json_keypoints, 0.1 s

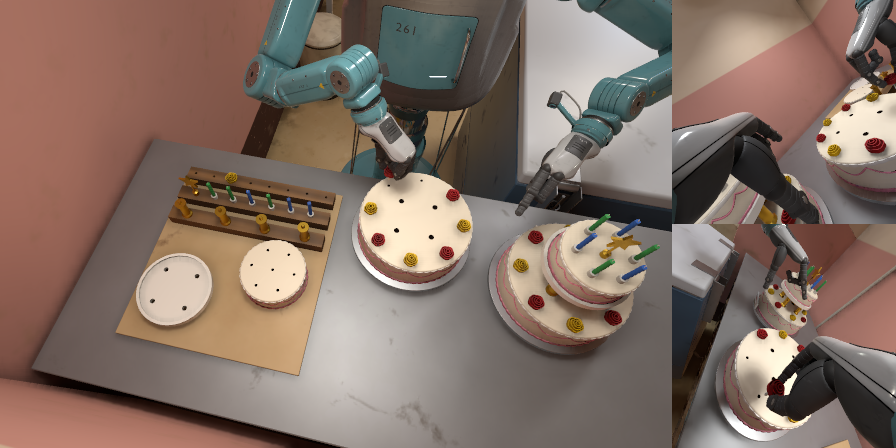R 435 -17 166, 0 0 -100, 53 85 0, 12, tips 15 27 124, 15 63 125, 7 44 63. L 462 241 193, 39 -28 -88, -81 35 -47, 71, tips 15 12 123, 15 -104 124, 6 -44 75. Base. Camera 914 -22 842, -44 -10 -89, -22 98 0
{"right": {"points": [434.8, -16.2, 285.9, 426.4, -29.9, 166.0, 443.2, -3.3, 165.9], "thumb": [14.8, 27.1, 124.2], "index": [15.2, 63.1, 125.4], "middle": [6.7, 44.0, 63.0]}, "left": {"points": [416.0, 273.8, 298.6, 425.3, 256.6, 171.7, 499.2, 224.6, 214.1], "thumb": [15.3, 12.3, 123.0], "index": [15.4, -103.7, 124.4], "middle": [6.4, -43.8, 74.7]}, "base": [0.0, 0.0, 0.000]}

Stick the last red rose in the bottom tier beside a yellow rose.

{"right": {"points": [434.3, -15.8, 276.9, 429.3, -24.0, 156.9, 439.9, -7.1, 156.9], "thumb": [15.9, 41.0, 120.3], "index": [17.3, 50.0, 121.6], "middle": [6.6, 44.0, 62.9]}, "left": {"points": [415.9, 273.6, 298.7, 425.1, 256.5, 171.8, 499.1, 224.4, 214.3], "thumb": [15.2, 12.0, 123.1], "index": [15.3, -105.7, 124.2], "middle": [6.6, -43.7, 74.6]}, "base": [0.0, -0.2, 0.000]}
